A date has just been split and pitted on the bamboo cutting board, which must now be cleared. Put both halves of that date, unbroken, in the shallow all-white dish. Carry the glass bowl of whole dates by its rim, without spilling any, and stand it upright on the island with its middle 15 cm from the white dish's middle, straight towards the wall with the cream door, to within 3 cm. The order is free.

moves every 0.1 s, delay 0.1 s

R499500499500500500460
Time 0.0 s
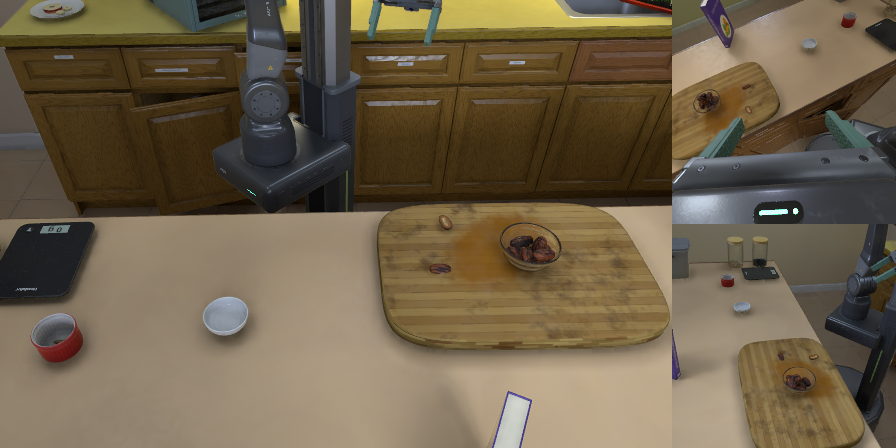C542 R537627525475566429407505537110e462569564

R501504494498498499460
R504510486495495498460
R508517477492491498500
R512522470491488499460
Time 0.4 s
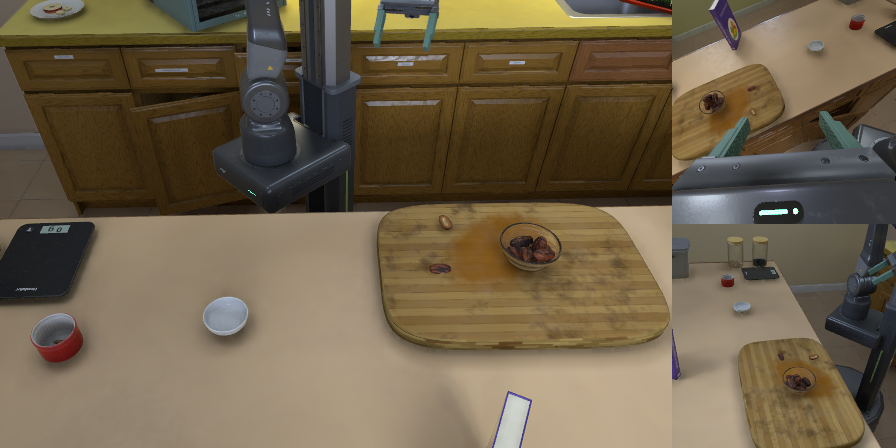C542 R538630521480563425406508532082e462569564

R515527465491486499462
R516530462491484499500
R516532462493483500500
R516533462496484501500
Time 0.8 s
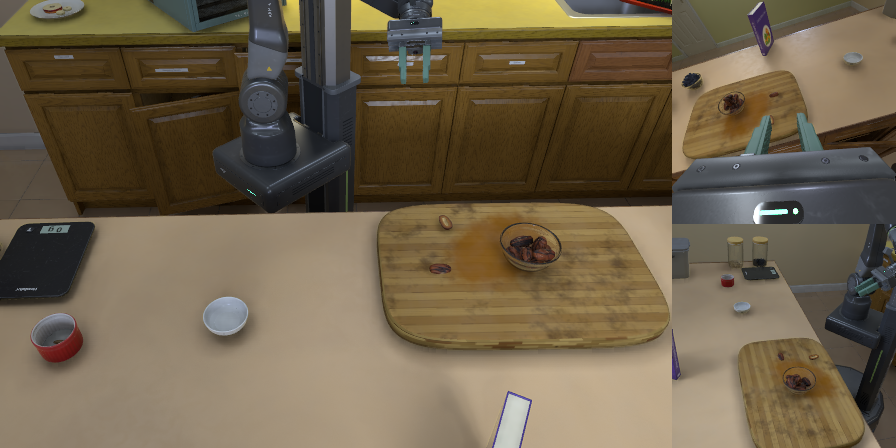C542 R545643506498553415401512510034e466569563

R517533462499484502500
R517534462501485502500
R516535463503485501500
R516536464505485501500
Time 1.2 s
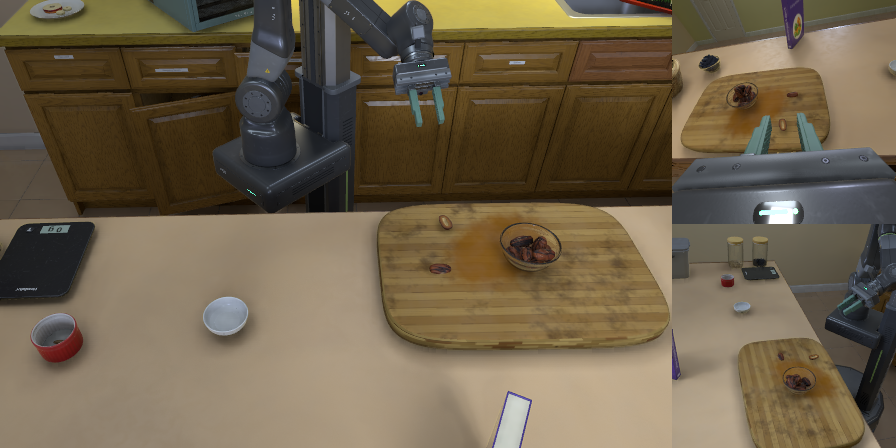C542 R553657490515552416401509488034e475570560

R515536465507486501500
R515537466509486501500
R513538467508490502500
R510537470506497503500
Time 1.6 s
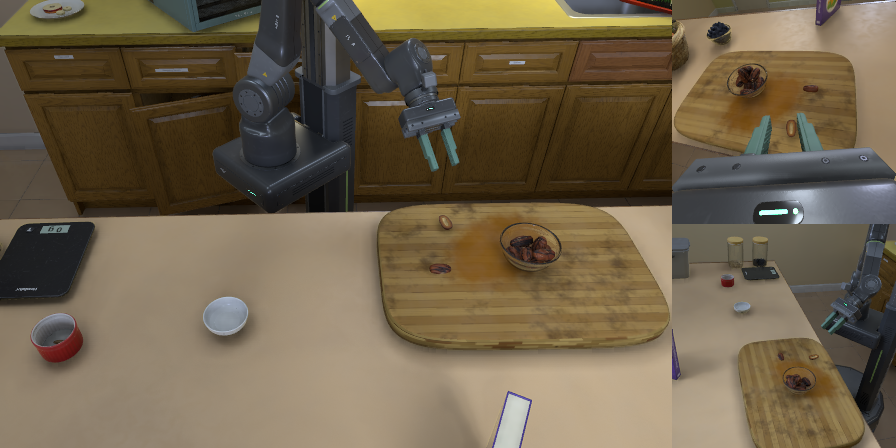C542 R560674475530561427405509469034e485573550

R507534477504501504500
R503528485503501504500
R500517492
R499506497
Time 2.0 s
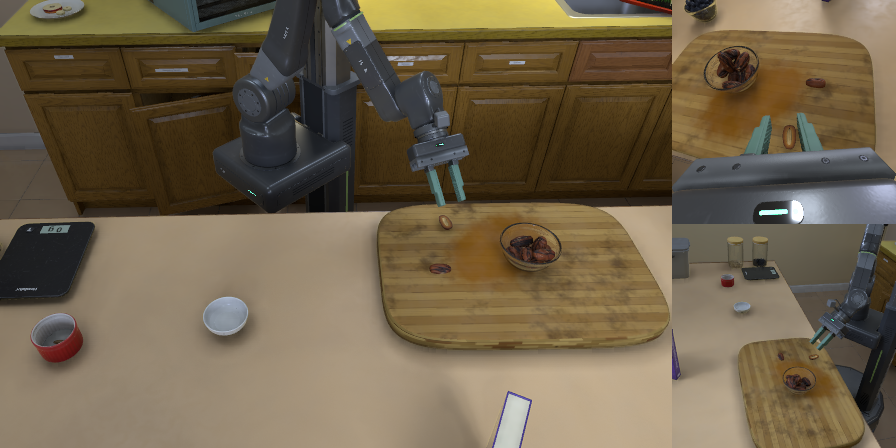C542 R563688466526567431405505470034e497579538

R499501500500501500500
hold
R499499500500500500500
hold
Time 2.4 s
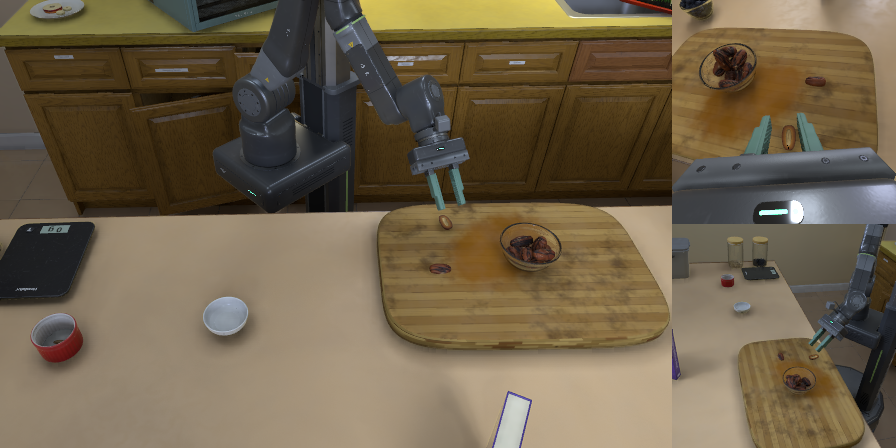C542 R563689466525567431405505470034e499580537

R498506499500502501500
R498517499501506502500
R499523497502506503500
R499522496502504503500
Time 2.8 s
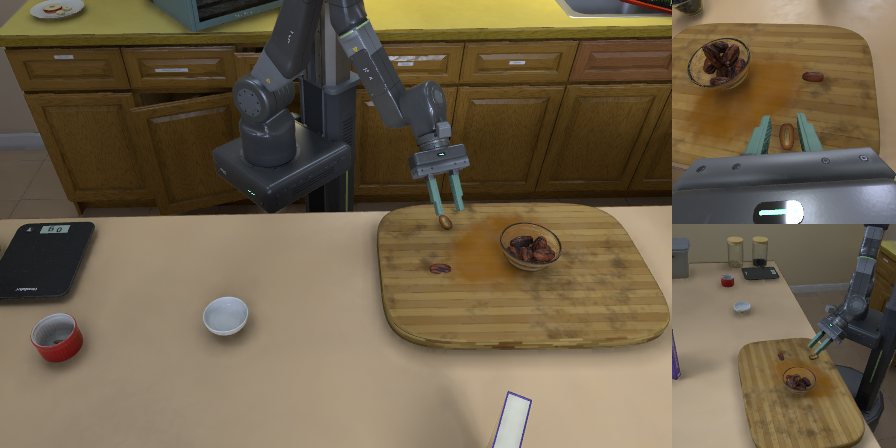C542 R563693465520569430403503475034e502582536

R498517496501502503500
R499512497
R499507498501500501500
hold
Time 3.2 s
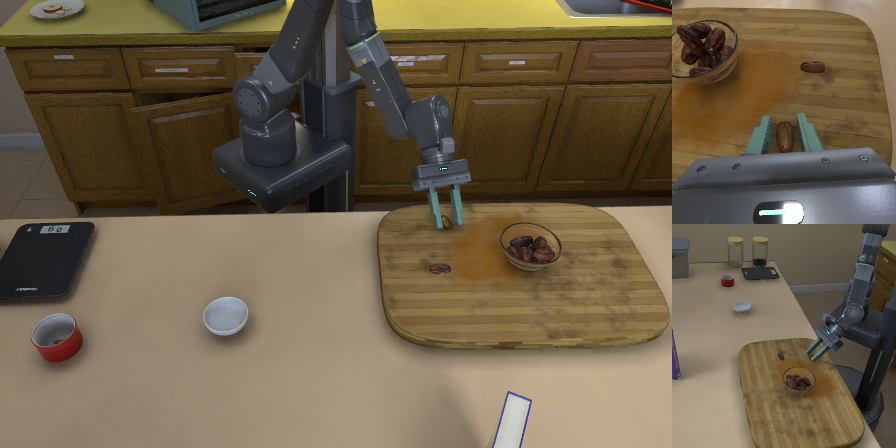C542 R563700463516570431402500478034e508586532

hold
R499499501500500500497
hold
hold
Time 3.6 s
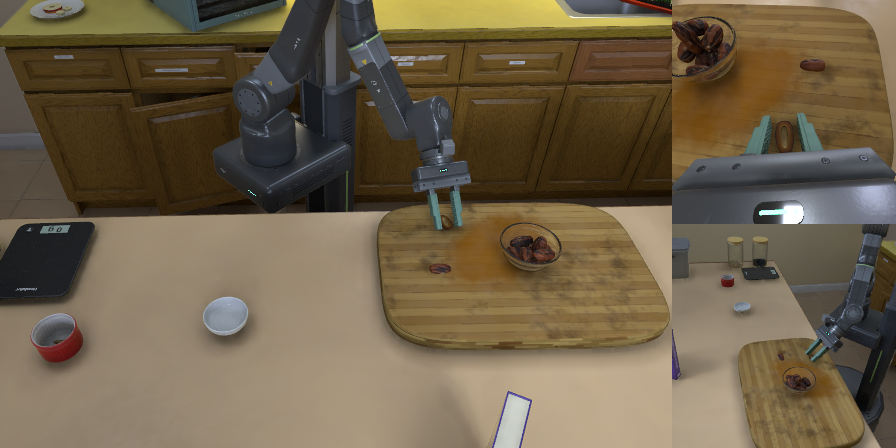C542 R563701463515571431402500478034e509586532

hold
R499499500500500500497
hold
R499500500500500499497
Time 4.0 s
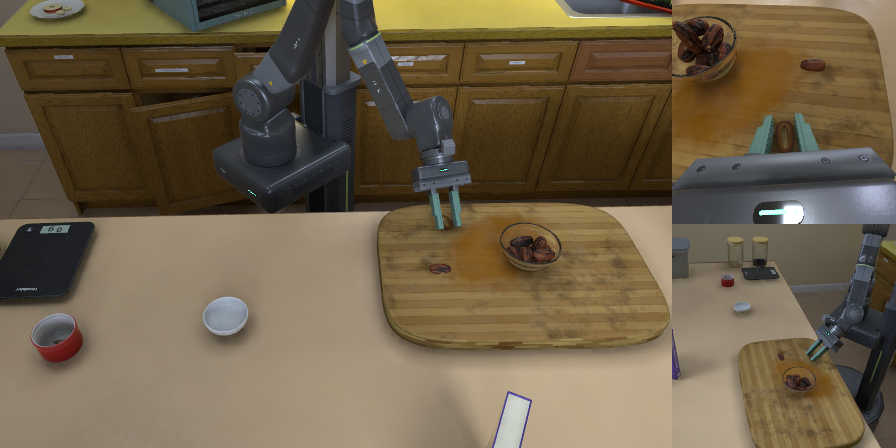C542 R563701463515571431402500478028e509586532

hold
R498499500500500500497
hold
R499499500
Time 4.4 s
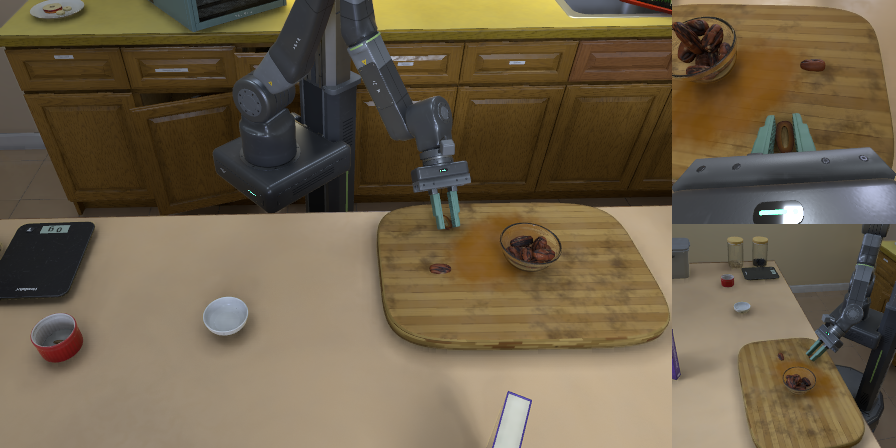C542 R563701463516571431402500478022e508586532

R499500500500500500497
hold
R499499500500500500496
R499499500499500500509
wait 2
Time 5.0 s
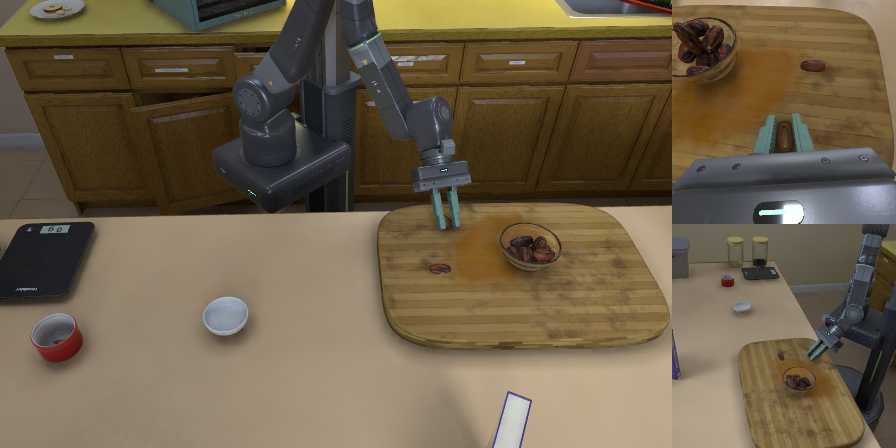C542 R563701463515570431402500478021e509586532

hold
hold
R498499500
R497499500
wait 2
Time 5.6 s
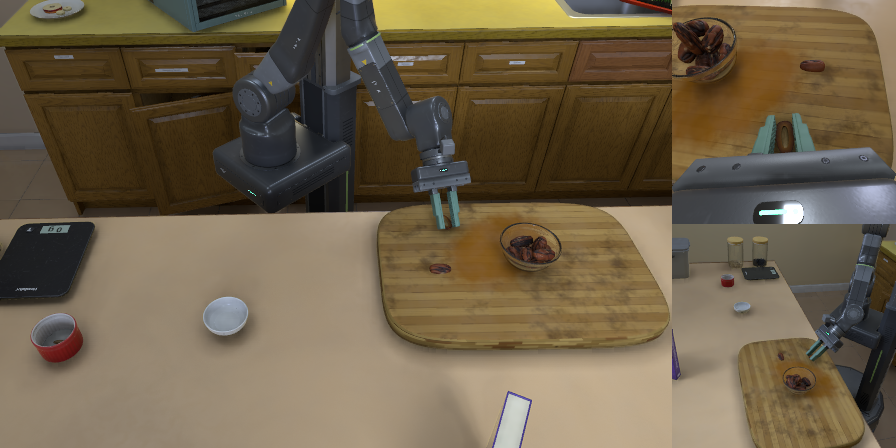C542 R563701463515570431402500478022e509586532

R499497500500500499500
R499485500499500498500
R496473498498500496500
R485467494497500496500
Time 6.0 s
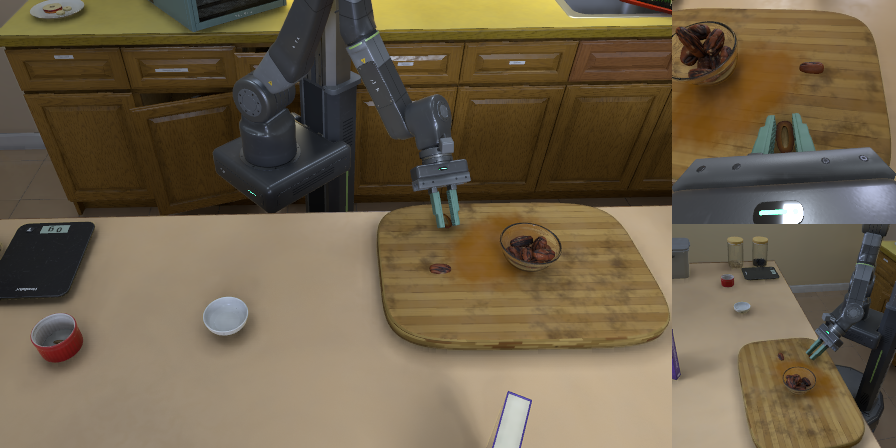C542 R563698463516570430402501478022e507585533

R473468488498500497500
R462478482501498499500
R455490479504496502500
R452498479505495504500
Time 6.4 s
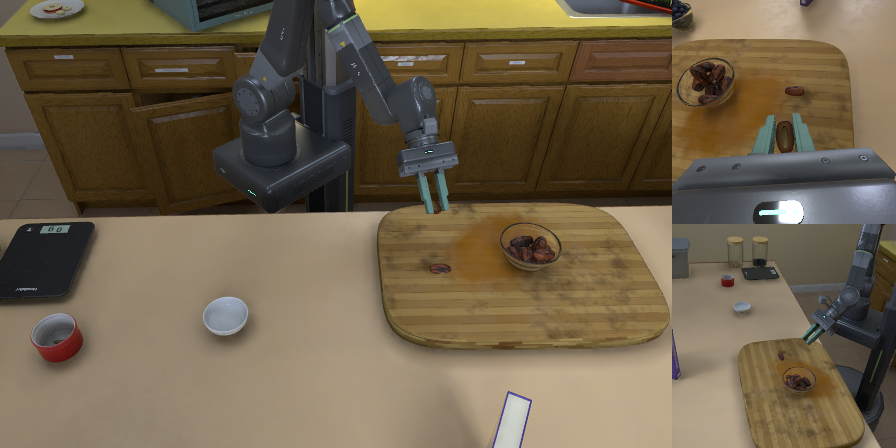C542 R553686458520568429403504477022e493578536

R452500479504496504500
R452500479503496503500
R452500479503496502500
R452500479503496501500
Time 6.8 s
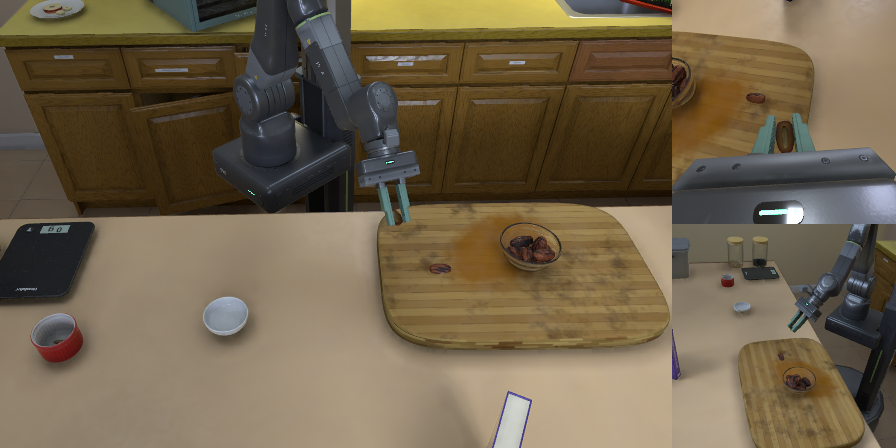C542 R533685449521573435405501470022e482575534

R452500479502496501500
R452500479502496501500
R453499479501496500500
R453499478500496500500
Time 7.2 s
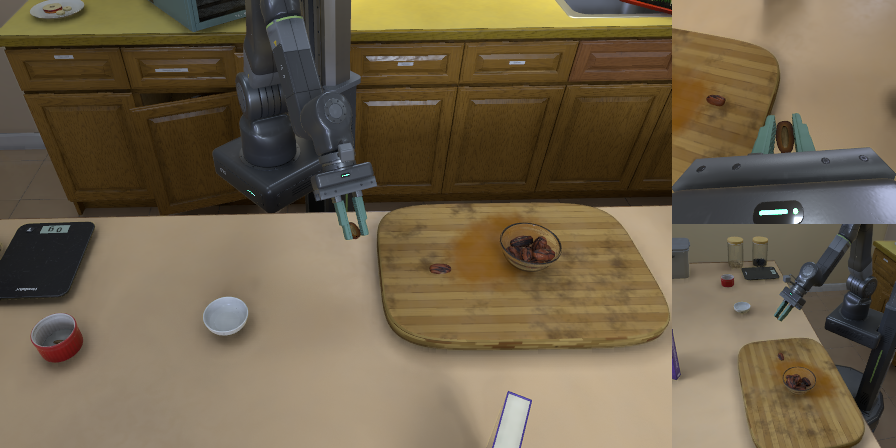C542 R512685439524576440407501464022e472575531

R453500478499496500500
R453500478498495500500
R453499479498495500500
R453498479497495499500
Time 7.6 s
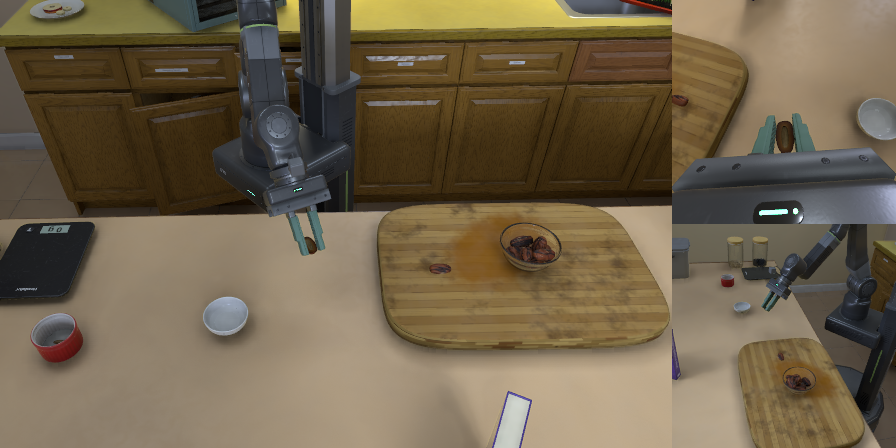C542 R492686430529575441410501457022e464576526

R454498478496494499500
R454500478495493500500
R455502478495494500500
R457506478497496499500
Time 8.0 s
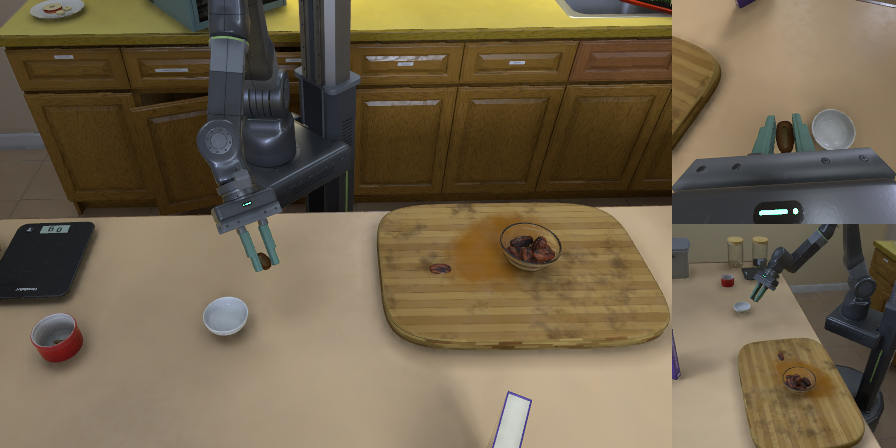C542 R472685420535572440414500449022e455579518

R462510480
R475516486500501500500
R489518492501502500500
R497512497
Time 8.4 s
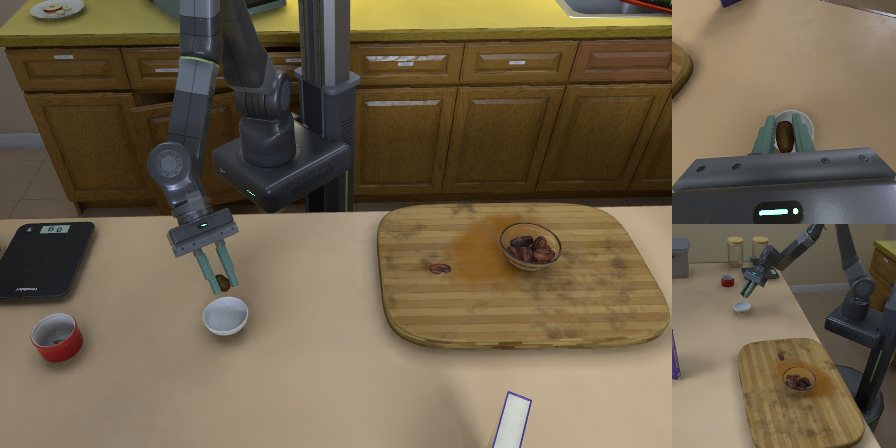C542 R456690411538570440416499446022e446585509

hold
hold
hold
hold
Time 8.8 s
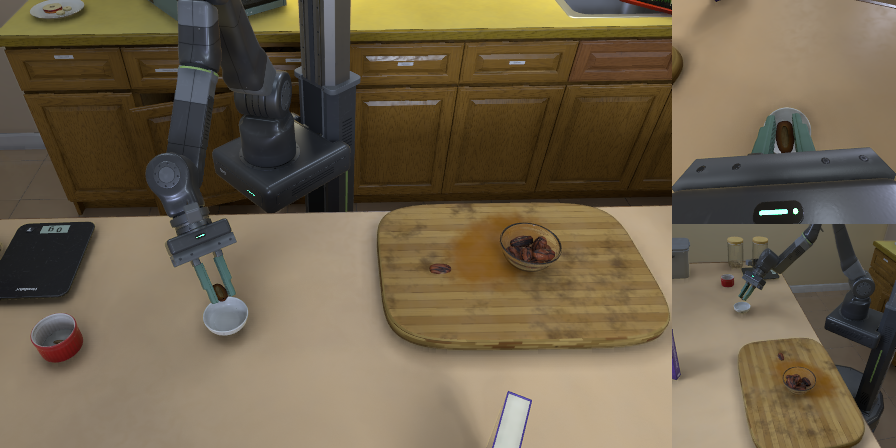C542 R455693410537571440415500447022e445586506

hold
R501499502
R502499502
hold
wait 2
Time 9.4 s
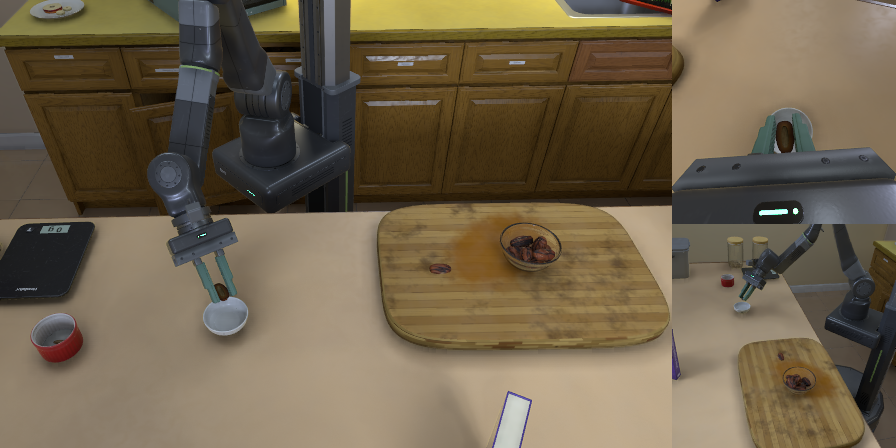C542 R456693410537571440415500447022e446586506

R502509499
R503520497
R503524496
R503521498
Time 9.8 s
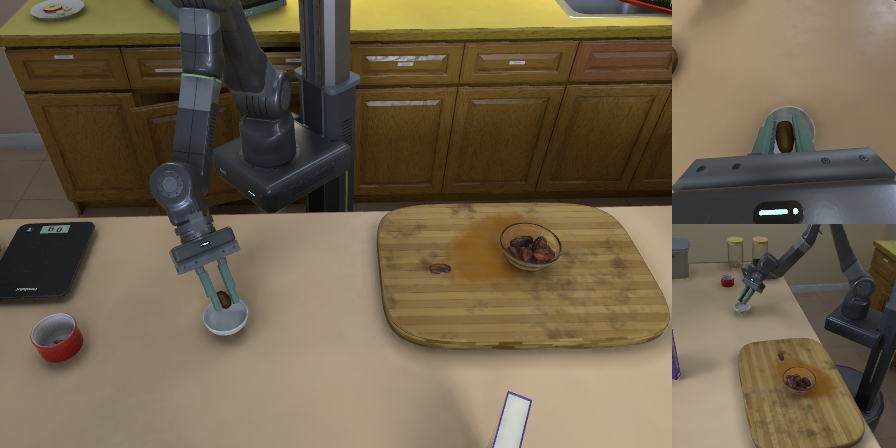C542 R457699409537571440415500447022e446588503

R502515500
R500510501500500500510
R500505501500500500505
hold
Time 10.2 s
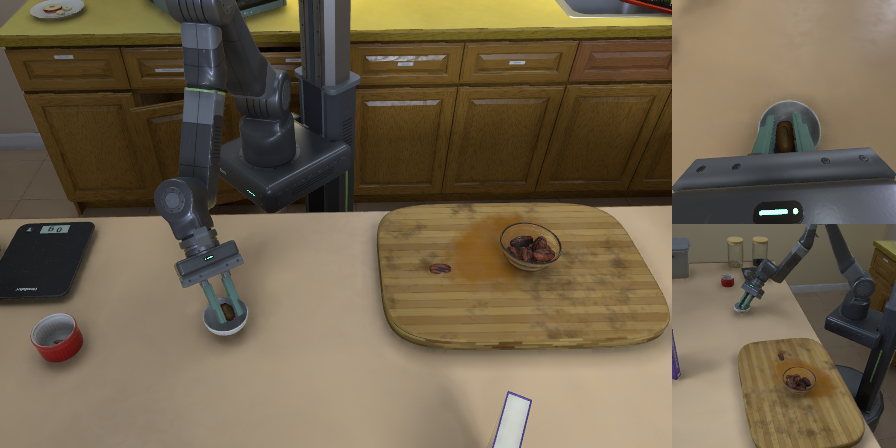C542 R457706408538571440415500447022e446592498

hold
hold
hold
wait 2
R499485503
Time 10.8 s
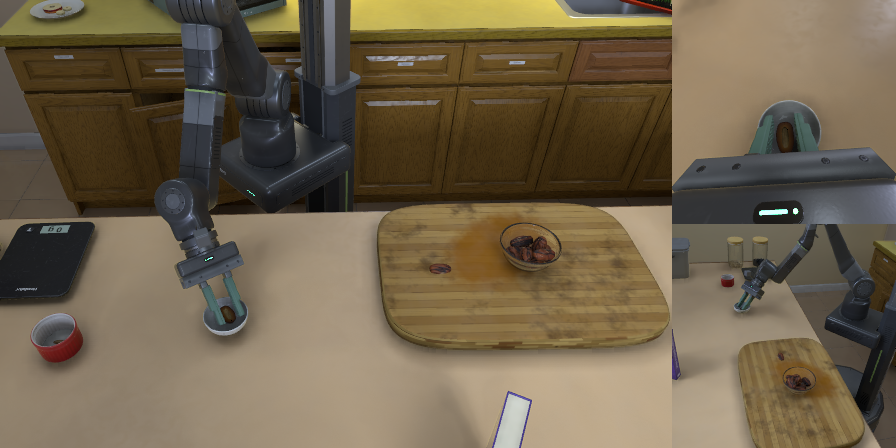C542 R457706408537571440415500447027e446592497

R499470505
R503458507
R512455509500499499507
R529463512499493500500
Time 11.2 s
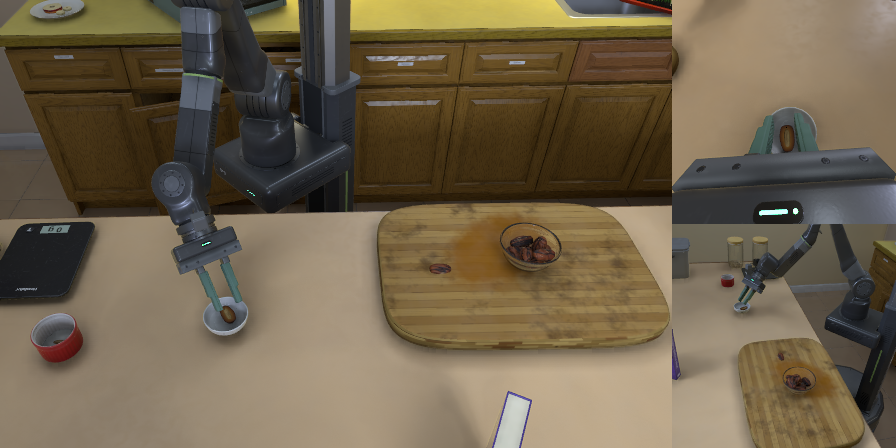C542 R457695410537571440415500447027e447587505

R544476514498487500500
R552488514498483500500
R554495515499482500500
R555497515499482500500
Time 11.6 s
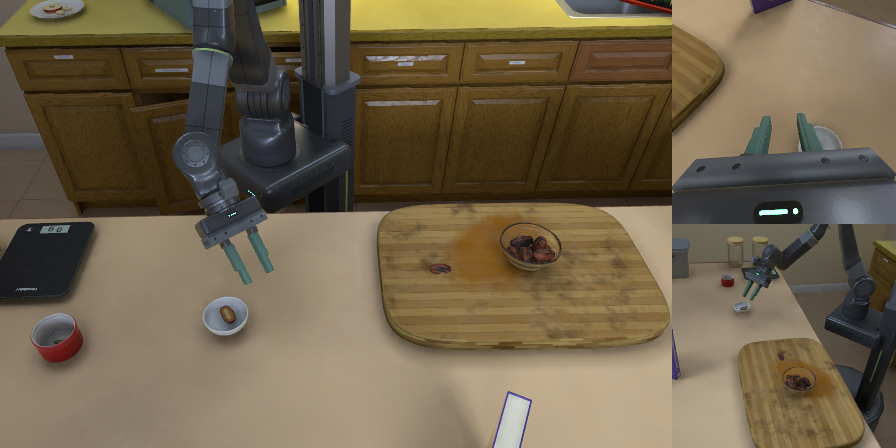C542 R474684415547570445425498434034e452582513

R555497515499482499500
R555497515499481499500
R555497516499481500500
R554497516499482500500
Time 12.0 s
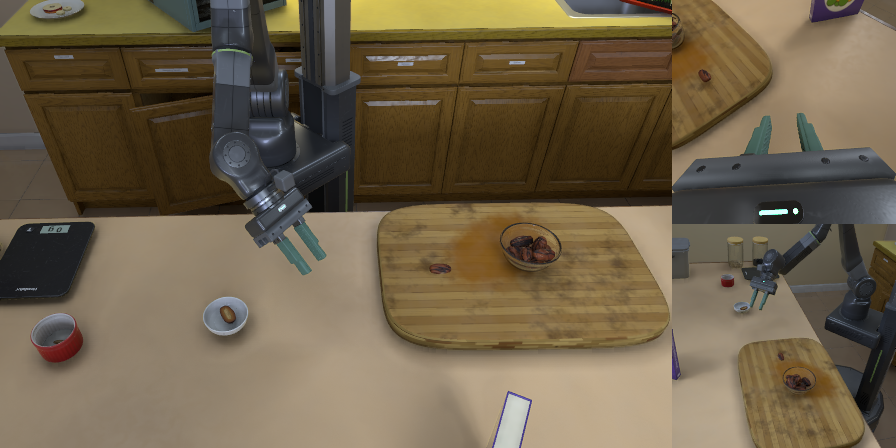C542 R498683421560569459446497416034e459582512

R554497516498482499500
R553498516498481499500
R553498515498481499500
R553500515497481499500
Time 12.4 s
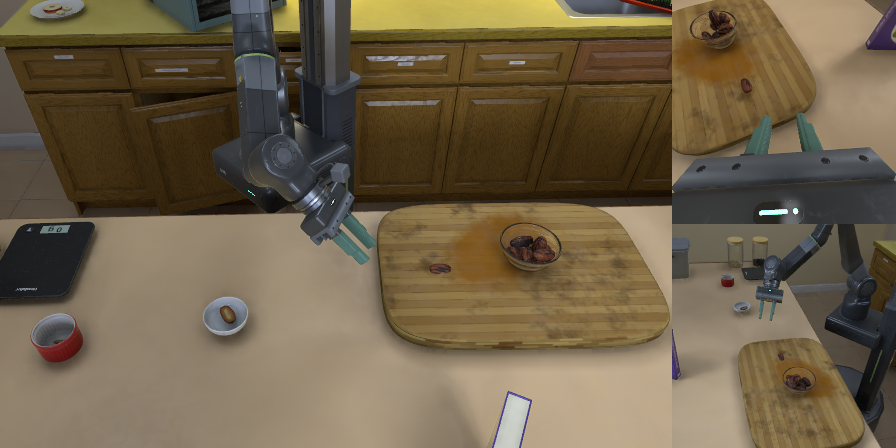C542 R522682427569568476471495404034e466584509

R552502515497482499500
R549506515499485500500
R544511513500488500500
R532517509501492500500
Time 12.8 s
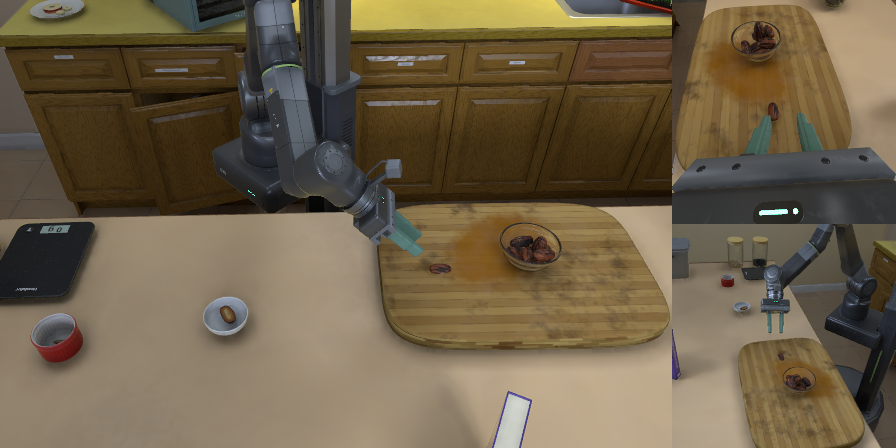C542 R545684434573568492497492400034e476588505

R518519505502496500500
R507512502502498500500
hold
hold
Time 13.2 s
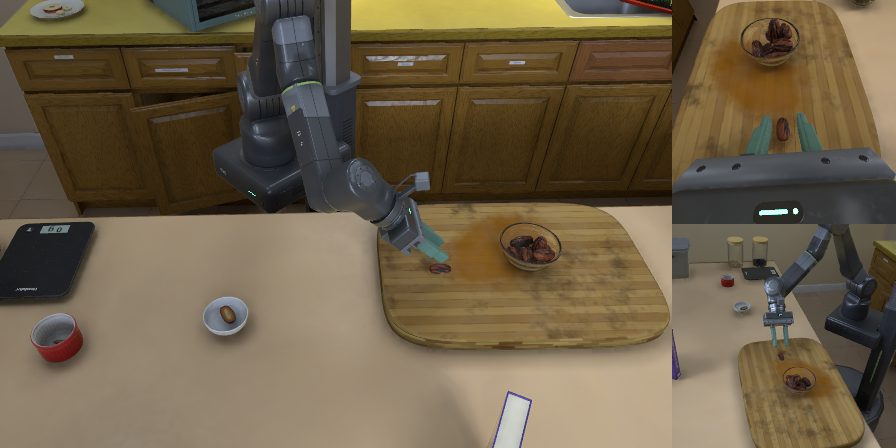C542 R555691436573568500505495400034e482593499

hold
hold
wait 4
R502509501501501501500
R506519502503502502500
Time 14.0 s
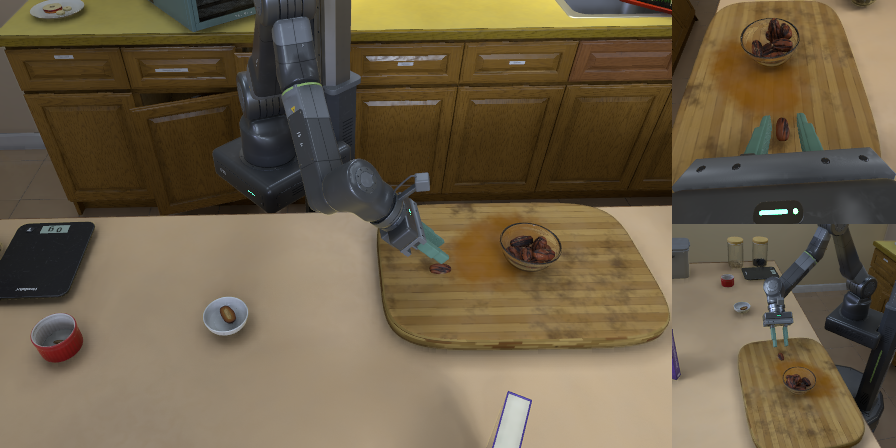C542 R555690436573568500505495400034e482593499

R507521503503501502500
R506517503502500501500
R504513502502499500500
R503509501
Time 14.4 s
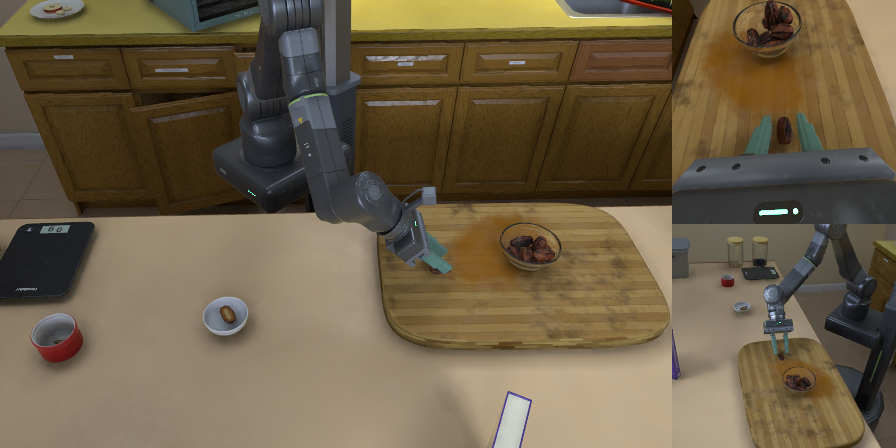C542 R558699437571570502504499400034e485597495

R501505501
R500501501500500501500
R499499501
R499499501500500500497
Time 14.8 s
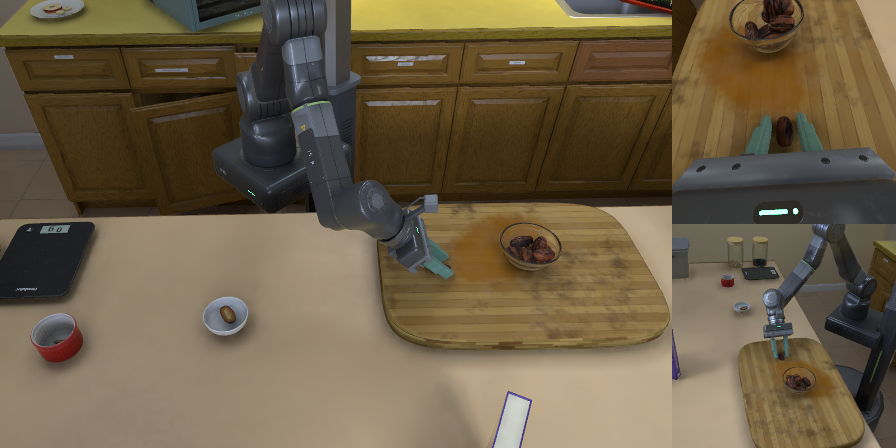C542 R558701437571570503505500400034e486598494

R499499501500500500496
hold
R500499501500500500497
hold
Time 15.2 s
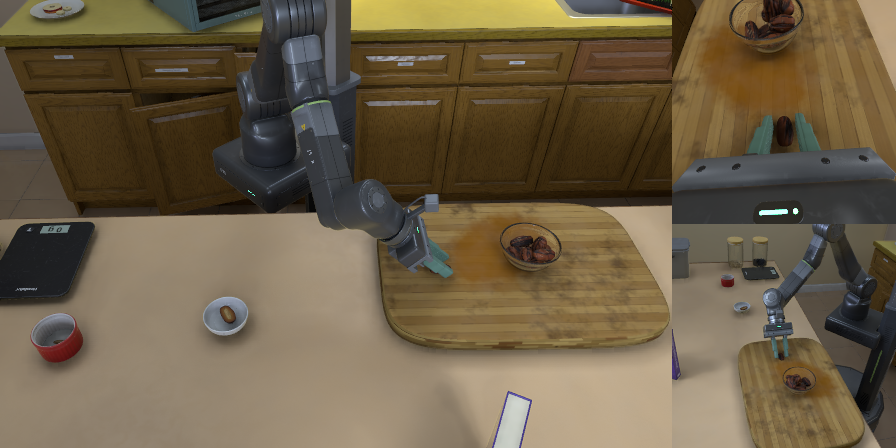C542 R558701437571570503505500400030e486598494

R499499501500500500497
R499499500
R499499500500500500497
R500500501
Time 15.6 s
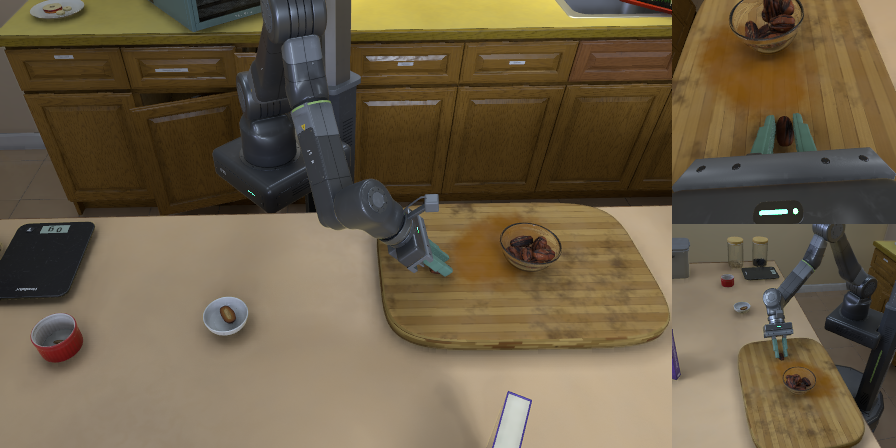C542 R558701437571571504505500400023e486598494

hold
hold
hold
R499486500497500499500
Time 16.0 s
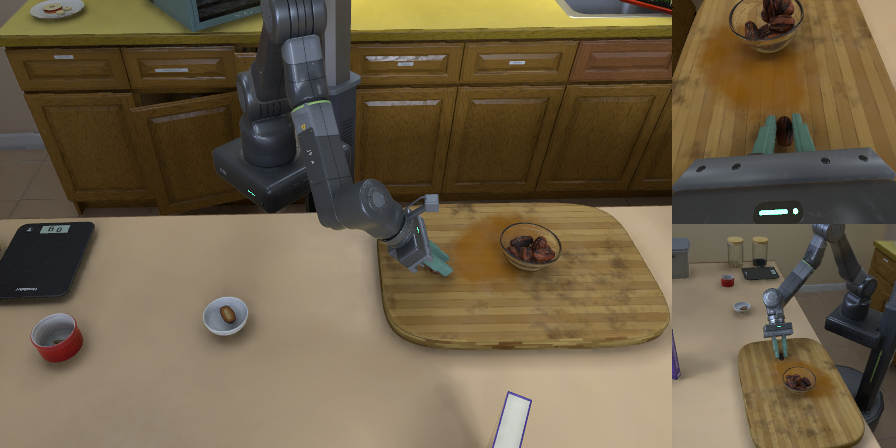C542 R558701437571570503505500400021e486598494

R496471499495501498500
R482464496496504498500
R467468492497509498500
R455479488499513499500
